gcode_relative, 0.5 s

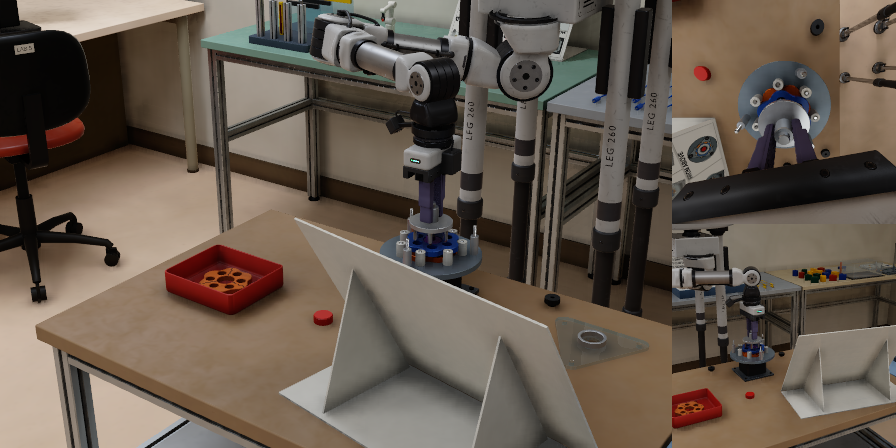R 650 37 937, 0 1 -100, -100 0 0, 23. Base. Camera 2000 778 1591, -75 -52 -40, -56 83 -1

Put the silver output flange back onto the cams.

G91 G1 X-0.8 Y0.0 Z-10.1 A0.0 B0.0 C0.0 S0.0
